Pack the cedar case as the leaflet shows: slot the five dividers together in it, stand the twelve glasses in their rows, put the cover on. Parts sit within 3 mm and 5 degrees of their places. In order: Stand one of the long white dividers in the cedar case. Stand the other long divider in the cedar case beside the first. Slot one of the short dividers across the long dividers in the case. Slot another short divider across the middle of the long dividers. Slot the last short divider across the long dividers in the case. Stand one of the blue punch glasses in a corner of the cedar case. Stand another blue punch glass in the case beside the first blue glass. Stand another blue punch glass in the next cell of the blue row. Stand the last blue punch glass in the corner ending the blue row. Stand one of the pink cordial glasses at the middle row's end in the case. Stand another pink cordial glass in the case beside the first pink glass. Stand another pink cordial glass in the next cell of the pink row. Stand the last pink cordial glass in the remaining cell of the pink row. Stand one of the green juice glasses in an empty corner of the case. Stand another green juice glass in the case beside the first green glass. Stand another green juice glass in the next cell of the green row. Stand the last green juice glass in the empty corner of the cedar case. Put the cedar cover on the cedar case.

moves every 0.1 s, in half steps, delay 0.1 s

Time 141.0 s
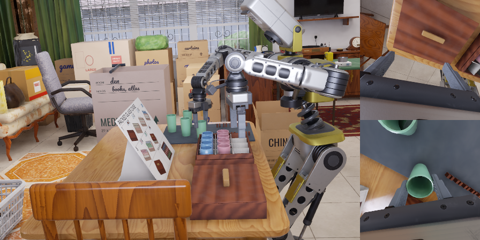C515 R518629725501600500577500564052e556550782 L540590550500600500494500600110e609554543

R500408494
R506404478e506456492
R517416457
R526448428
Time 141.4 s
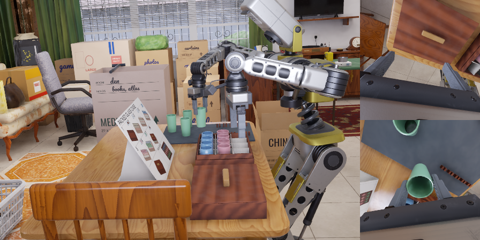C515 R519610722500600500577500564052e558541781 L540590550500600500494500600110e609555543

R532480409
R535496400
R536500399e454476428
R538502398e457476420
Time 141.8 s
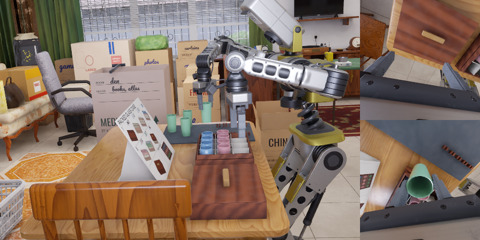C515 R526606702500600500577499564052e548536767 L540590550500600500494500600110e609554543

R538500398e460480414
R536500399e464484410
R536498399
R536498399
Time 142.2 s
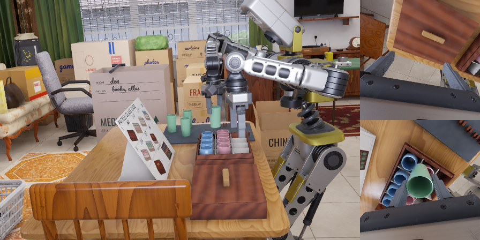C515 R535606680501600501577499564052e540532746 L540590550500600500494500600110e609554543

R536500399
R536500399
R536500399e501496397
R536498399
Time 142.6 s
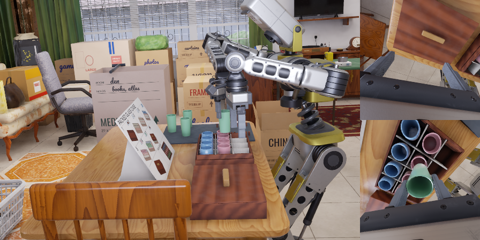C515 R543606657501600500577499564052e538532723 L540590550500600500494500600110e609555543

R536498399
R535498403
R533502413
R523510437
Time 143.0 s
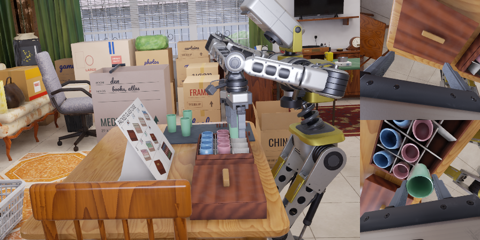C515 R552606635501600500577499564052e542534702 L540590550500600500494500600110e609555543

R511516465
R503512486
hold
hold
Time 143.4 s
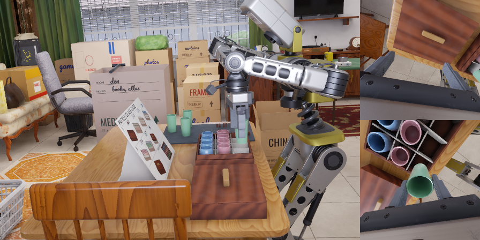C515 R554608628501600500577500564052e543536697 L540590550500600500494500600110e609555543

hold
hold
R499520501
R499544501
R500566503499500501500
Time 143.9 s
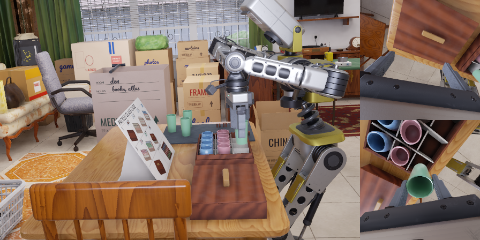C515 R554611628501600500577500564052e542538697 L540590550500600500494500600110e609555543

R500578503
R500572503
R500558500e500522486
R500542500e502514487
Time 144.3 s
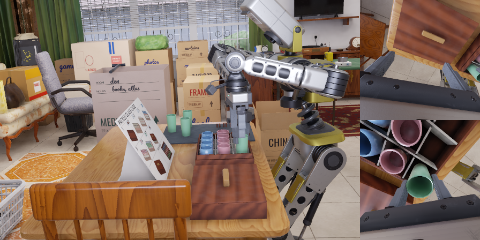C515 R554627629500600499577500564052e541545694 L540590550500600500494500600110e609555543

R500528500500500503524e502512490
R500514500
hold
hold
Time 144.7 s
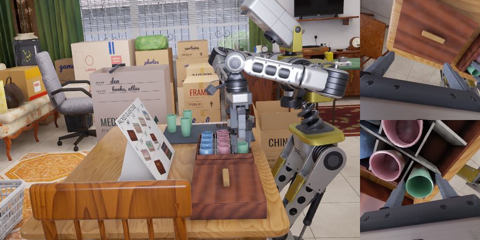C515 R554632629499600499577501564076e542546693 L540590550500600500494500600110e609555543

hold
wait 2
R499480501
R498456504
R491438520
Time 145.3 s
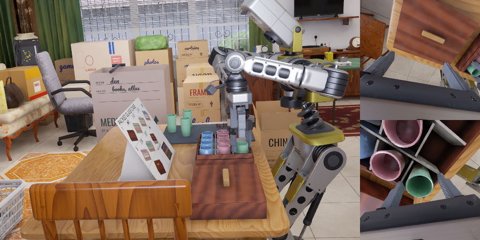C515 R554629629499600499577502564076e541544695 L540590550500600500494500600110e609555543

R481436541
R469460569
R460488591501498499500
R454502599
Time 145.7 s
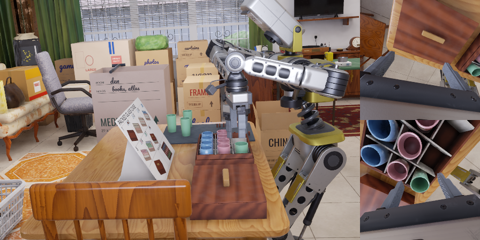C515 R548619640499600499577502564076e538537710 L540590550500600500494500600110e609555543

R454502599501500499500
R457502599e496490598
R457502599e503492596
R454504599e508498595
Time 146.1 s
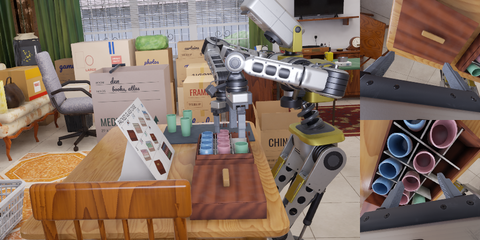C515 R538619663499600499576501565076e536536732 L540590550500600500494500600110e609555543

R454504599
R455502598
R455502598
R454502599
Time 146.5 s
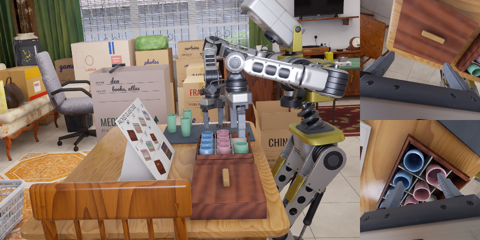C515 R528620684499600499576501565076e540538753 L540590550500600500494500600110e609554543

R455502601501500499500e535510577
R455504601e536510570
R455502598e537510562
R455502598
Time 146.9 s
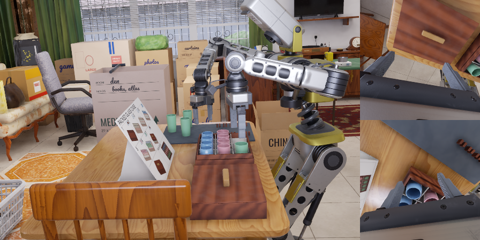C515 R518620706500600499576500565076e548540769 L540590550500600500494500600110e609554543

R454502599
R454504599
R455504598e530530540
R457502594e526528533
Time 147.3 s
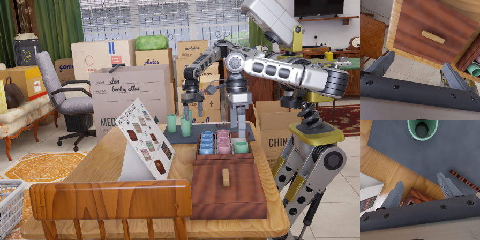C515 R508621728500600500576500565076e556545780 L540590550500600500494500600110e609555543

R461502587
R470502567
R479502545
R488500522
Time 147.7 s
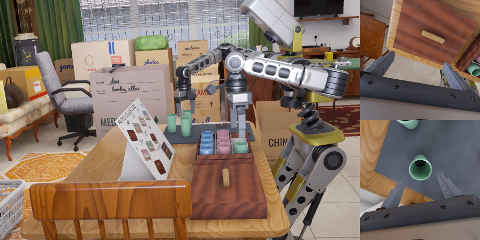C515 R500621745500600500576500565076e559549784 L540590550500600500494500600110e609555543

hold
hold
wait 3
R499498499
hold
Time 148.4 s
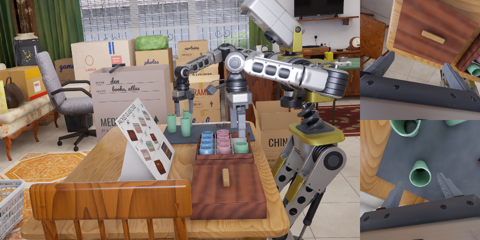C515 R499621747500600500576500565076e559549784 L540590550500600500494500600110e609555543

hold
hold
R500514500
R500526500
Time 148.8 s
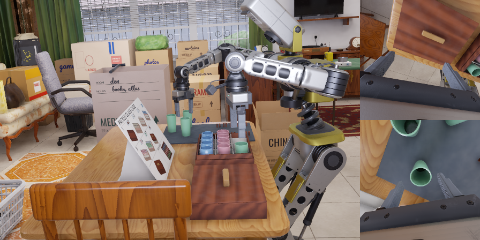C515 R499622747500600500576500565076e558549783 L540590550500600500494500600110e609555543

R501538501
R501544501
R501538501
R501526501
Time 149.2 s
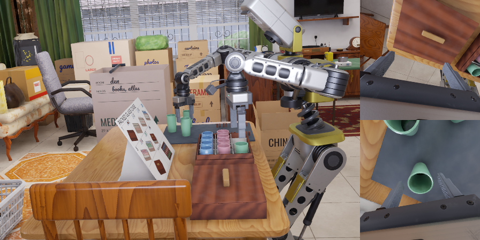C515 R499631747500600500576500565076e557552783 L540590550500600500494500600110e609555543

R500514500
R500504500
hold
R500498500500500500468
hold
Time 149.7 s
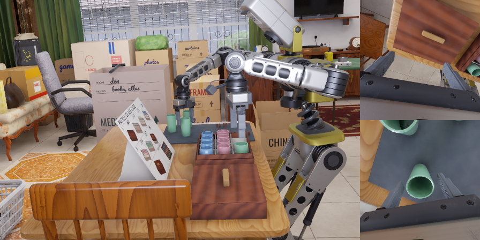C515 R499632747500600500576500565076e557553783 L540590550500600500494500600110e609555543

R500500500
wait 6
R501502501
hold
hold
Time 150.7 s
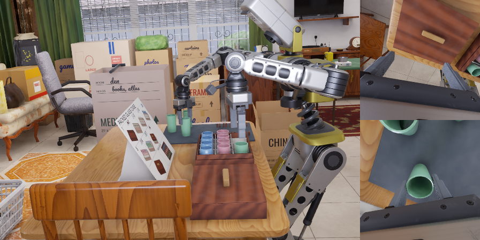C515 R499632747500600500576500565052e557553783 L540590550500600500494500600110e609555543

R500480500
R500456500
R497428500e511468503
R503410497
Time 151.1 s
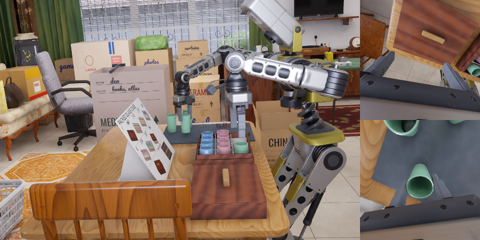C515 R499624747500600500576500564052e559549784 L540590550500600500494500600110e609555543

R512404480
R522416460
R534448434
R546480415
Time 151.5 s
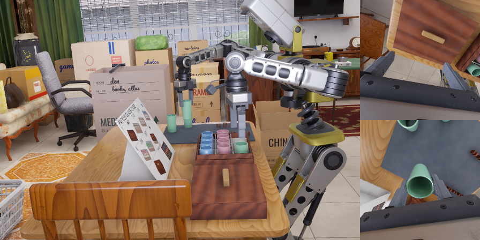C515 R504606739500600500576500565052e560543783 L540590550500600500494500600110e609554543

R552496406
R552498404e475476468
R550500405
R552500406
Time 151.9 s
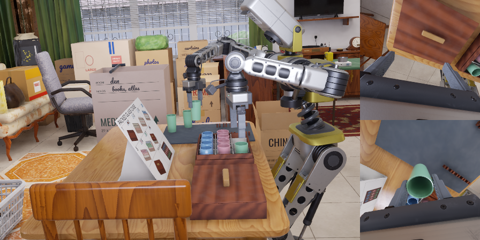C515 R515606718500600501576500565053e555539777 L540590550500600500494500600110e609554543

R552500406
R552500406e465474440
R552500404
R552498406
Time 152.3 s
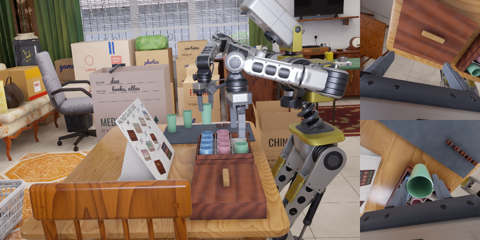C515 R527606697500600500576500565053e547534764 L540590550500600500494500600110e609554543

R552500406
R552500406
R552498406e477482409
R550498405e483482403
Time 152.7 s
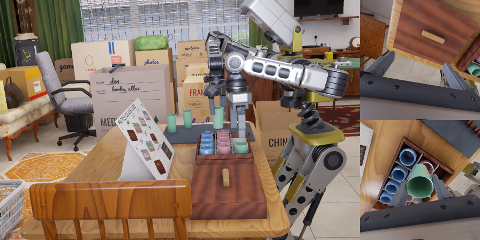C515 R539606676500600500576500565052e541530745 L540590550500600500494500600110e609554543

R550500405e488488401
R552500406e494494401
R550498411e501496405
R544498419e506498414
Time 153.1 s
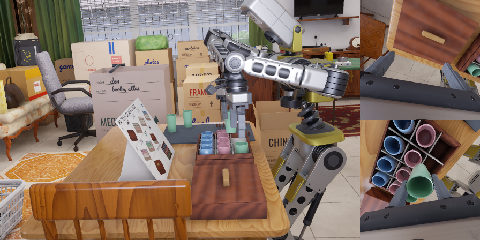C515 R550606656500600500576500565052e540528723 L540590550500600500494500600110e609554543

R533504439
R521506461
R510504482499500499500
hold
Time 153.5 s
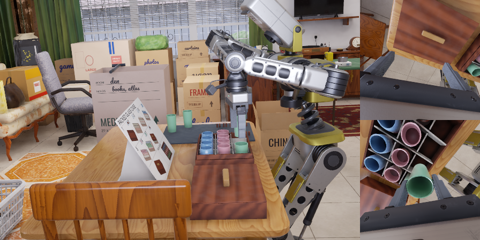C515 R556607646500600500576500565052e541529713 L540590550500600500494500600110e609554543

hold
hold
R499514501
R497532500
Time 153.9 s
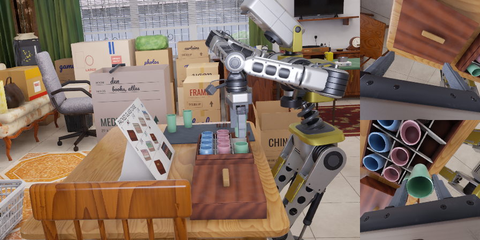C515 R556608646501600500576500564052e540529713 L540590550500600500494500600110e609554543

R499552499
R500564500
R500568500
R499566501500500503500
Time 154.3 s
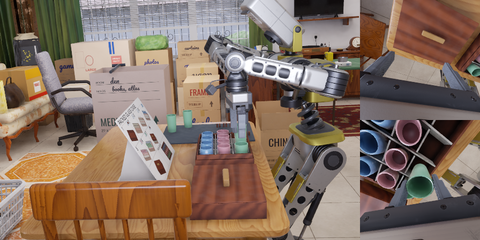C515 R555621646501600500576499564052e538536709 L540590550500600500494500600110e609554543

R500554500
R500538500
R500528500e500510489
R500522500500500500523
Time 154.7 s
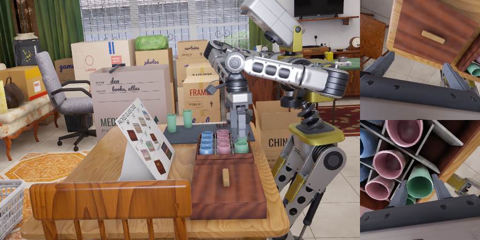C515 R555631646500600500576500565052e538540706 L540590550500600500494500600110e609554543

hold
hold
R500500500
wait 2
R500478500
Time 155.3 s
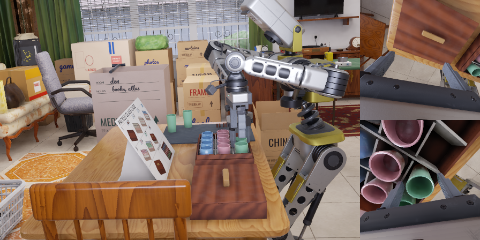C515 R555633646500600500576500565075e538541706 L540590550500600500494500600110e609554543

R497456503
R487438521
R476436542
R460458566
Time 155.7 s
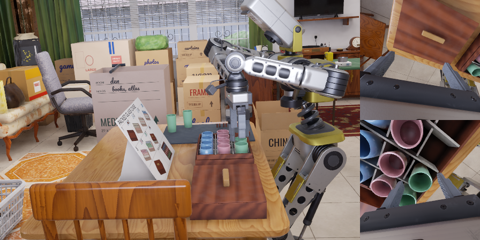C515 R553622649499600500576501565075e538534714 L540590550500600500494500600110e609554543

R448488585
R445502593e499498598
R444504595e506500596
R444502595e512504596
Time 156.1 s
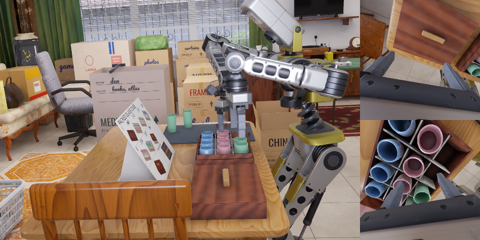C515 R542619668500600500576500565075e538533736 L540590550500600500494500600110e609555543

R444502595e516508592
R444502595e522510590
R443502593e526512583
R443502593e529514577
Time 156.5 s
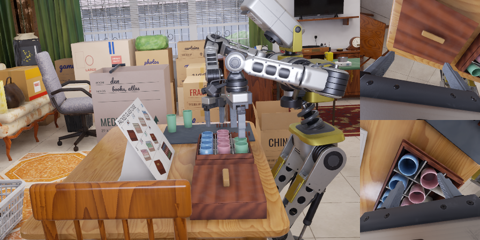C515 R529620689500600500576500565075e542536756 L540590550500600500494500600110e609555543

R444502595e531516570
R444504595501500499500e532516563
R441504595e531516553
R443502593e530528552
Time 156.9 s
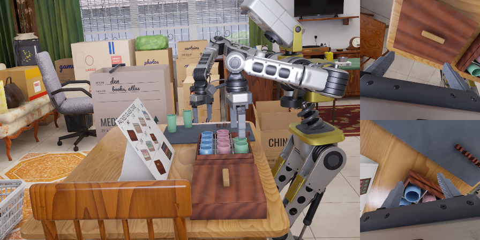C515 R517620710500600500576500565075e549539770 L540590550500600500494500600110e609555543

R444500595e527536549
R444502595e523526536
R443504593
R443502593
